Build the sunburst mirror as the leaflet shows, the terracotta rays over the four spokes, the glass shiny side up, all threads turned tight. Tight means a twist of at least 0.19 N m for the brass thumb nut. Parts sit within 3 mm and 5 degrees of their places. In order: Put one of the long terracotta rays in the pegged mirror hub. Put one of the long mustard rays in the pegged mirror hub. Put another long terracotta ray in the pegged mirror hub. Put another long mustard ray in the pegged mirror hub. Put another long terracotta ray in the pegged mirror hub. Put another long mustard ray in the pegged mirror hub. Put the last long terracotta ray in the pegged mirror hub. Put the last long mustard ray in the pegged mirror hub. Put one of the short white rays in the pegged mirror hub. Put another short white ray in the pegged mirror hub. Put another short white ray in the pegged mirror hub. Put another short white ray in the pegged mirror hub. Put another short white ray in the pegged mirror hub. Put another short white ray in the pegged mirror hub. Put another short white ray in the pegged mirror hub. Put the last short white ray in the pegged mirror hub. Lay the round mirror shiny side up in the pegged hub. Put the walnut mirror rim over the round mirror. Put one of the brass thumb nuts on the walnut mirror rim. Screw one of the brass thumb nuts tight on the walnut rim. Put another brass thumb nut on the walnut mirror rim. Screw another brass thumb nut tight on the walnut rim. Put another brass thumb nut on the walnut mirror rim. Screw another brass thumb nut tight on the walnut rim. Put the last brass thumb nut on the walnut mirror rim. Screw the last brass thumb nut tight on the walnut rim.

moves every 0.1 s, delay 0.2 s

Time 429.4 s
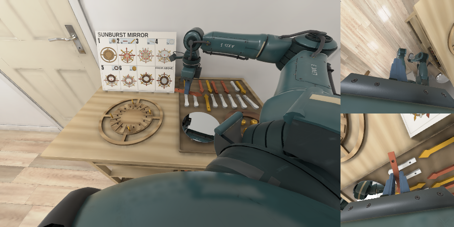C546 R518582365500600501525499597013e587528333 L404556255500600500581500559000e379513185 E463546

R464500485500461500500
R462500492500460500500
R460500499500460500500
R458500505500461500500
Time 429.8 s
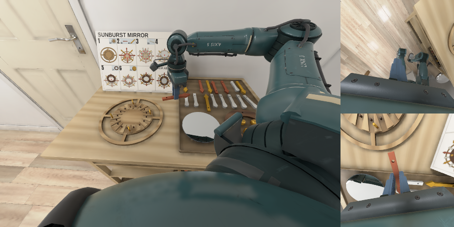C545 R503582357500600500465500594013e578523338 L404556255500600500581500559000e379513185 E463546

R456500510500461501500e456493512
R454500513500460501500e453495510
R452500514500461501500e451499508
R451502515501464500500e449502505
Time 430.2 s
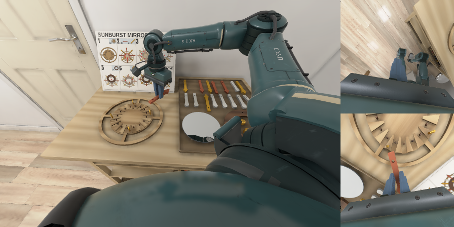C546 R484582360500600500418501558013e560519344 L404556255500600500581500559000e379513185 E463546

R452504514501469500500e450505502
R462507511500480501500e461507500
R474508508500490501500
R486506506
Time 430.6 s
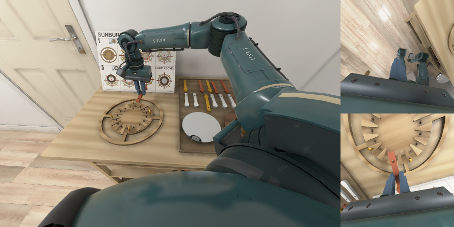C546 R463584365501600499401501511013e537520347 L404556255500600500581500559000e379513185 E463546

R494504503
hold
R500500500
hold
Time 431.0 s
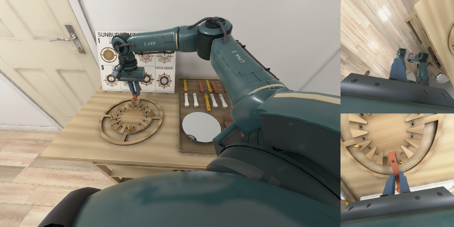C546 R457586367500600499400500506013e529522346 L404556255500600500581500559000e379513185 E463546

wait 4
R500505500
R500511500500499500500
R500516499
R500518499500499500500
R500515500
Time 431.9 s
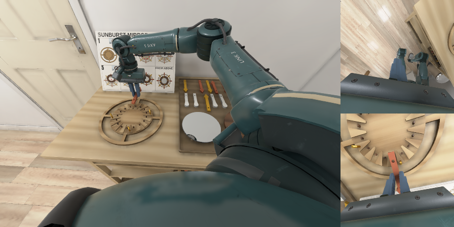C545 R457588367500600500400500505013e529523347 L404556255500600500581500559000e379513185 E463546

R500510500
R500507500
R500505500
R500503500
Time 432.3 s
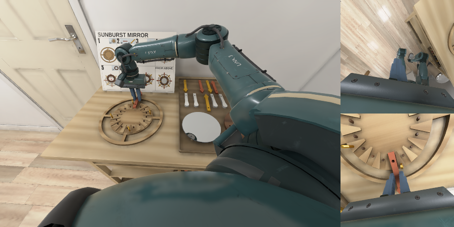C546 R457595367500600500400500504013e529526347 L404556255500600500581500559000e379513185 E463546

hold
hold
R500501500499500500515
hold
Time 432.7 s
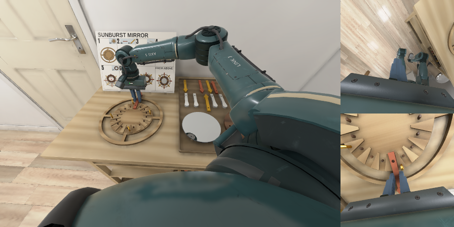C545 R457596367500600500400500504013e529527347 L404556255500600500581500559000e379513185 E463546

hold
hold
R500496500
R500490500
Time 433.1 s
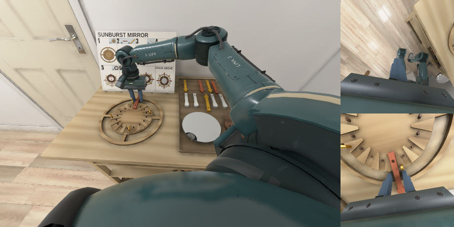C546 R457596367500600499400500504028e529527347 L404556255500600500581500559000e379513185 E463546

R504481500
R510470499
R526471499
R547482499e548488500
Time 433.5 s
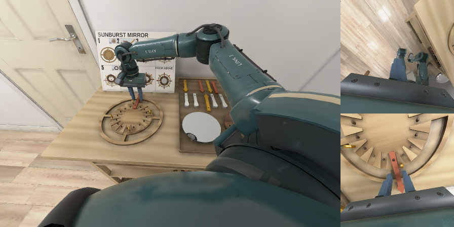C546 R458592367500600499400500504028e530525347 L404556255500600500581500559000e379513185 E463546

R562494499500501500500
R567499499
R567500499500501500500
R567500499500502499500
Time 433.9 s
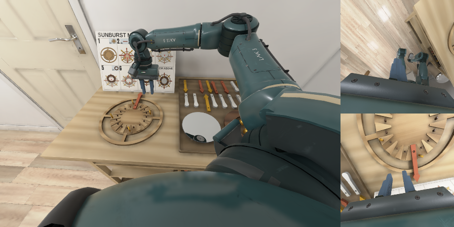C546 R476583367500600500400500505028e549521347 L404556255500600500581500559000e379513185 E463546

R567501498500502499500
R567501498
R567503499500501499500
R566506499
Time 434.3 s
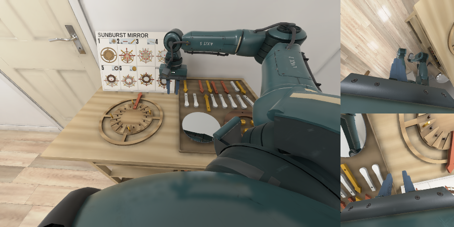C546 R506583366500600500400500507028e576526340 L404556255500600500581500559000e379513185 E463546

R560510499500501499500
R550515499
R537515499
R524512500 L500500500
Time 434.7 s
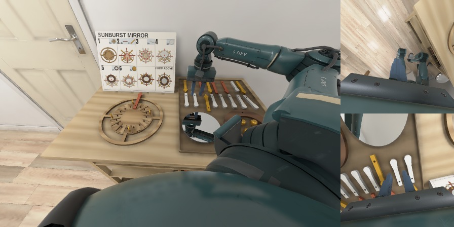C546 R533585365500600501400500509028e597537325 L404556255500600500581500559000e379513185 E463546

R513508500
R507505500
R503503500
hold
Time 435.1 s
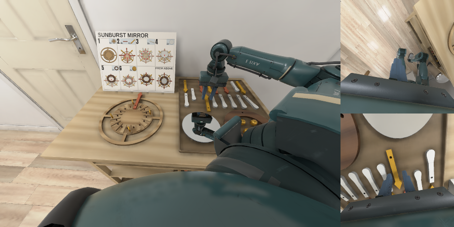C545 R545590365500600500400500509028e604542318 L404556255500600500581500559000e379513185 E463546

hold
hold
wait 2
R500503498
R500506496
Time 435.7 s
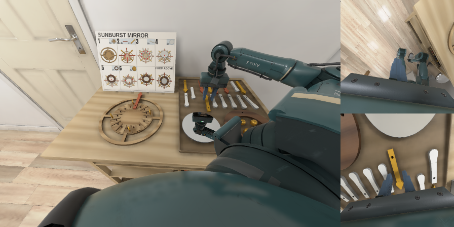C546 R546591365501600500400500509028e604542318 L404556255500600500581500559000e379513185 E463546

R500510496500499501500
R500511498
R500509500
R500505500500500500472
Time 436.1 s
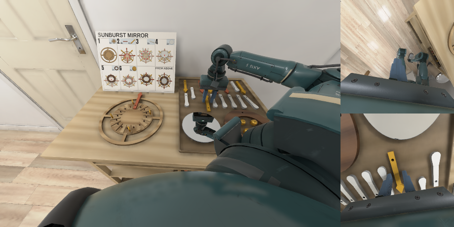C545 R546594364500600500400500508028e605542317 L404556255500600500581500559000e379513185 E463546

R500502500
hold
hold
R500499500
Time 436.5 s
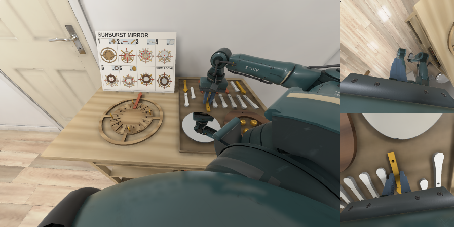C546 R546596364500600500400500508014e605543316 L404556255500600500581500559000e379513185 E463546

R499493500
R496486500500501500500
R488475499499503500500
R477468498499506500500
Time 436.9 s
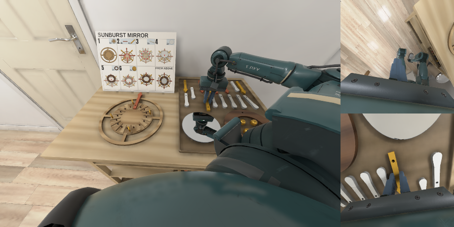C546 R546594364500600500400500508013e605542316 L404556255500600500581500559000e379513185 E463546

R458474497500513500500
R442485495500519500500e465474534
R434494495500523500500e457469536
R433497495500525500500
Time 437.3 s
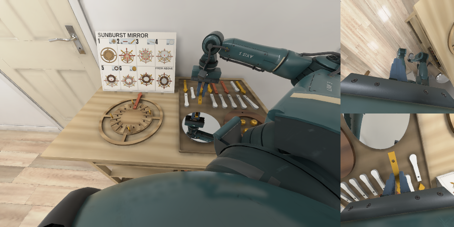C545 R531583363500600500403500523013e599538324 L404556255500600500581500559000e379513185 E463546

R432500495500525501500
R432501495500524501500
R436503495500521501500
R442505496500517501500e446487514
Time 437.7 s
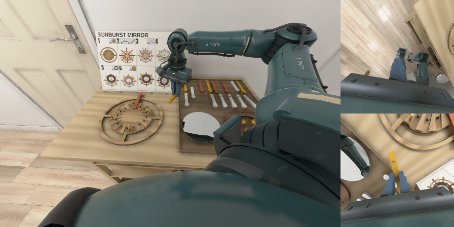C546 R502582360501600500417500556013e577525339 L404556255500600500581500559000e379513185 E463546

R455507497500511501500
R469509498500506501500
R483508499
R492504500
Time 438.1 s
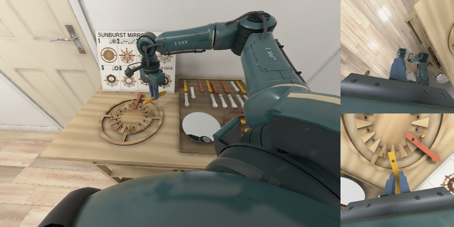C545 R479585358501600500431500573013e554520346 L404556255500600500581500559000e380513185 E463546

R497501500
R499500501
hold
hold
